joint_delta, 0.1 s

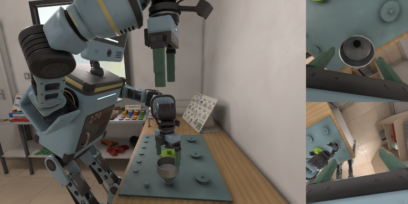R joints 155 34 -104 53 111 -114 20, 569 -348 494, 0 0 -100, 0 -100 0, 110. L joints 108 -12 -84 58 -103 92 -58, 518 -123 139, 1 0 -100, 80 -60 0, 110. Torso joints 401. Base. Camera 644 -705 517, -29 93 -21, 96 29 -4

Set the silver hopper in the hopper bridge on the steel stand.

L486499490495492486497500 B500500500
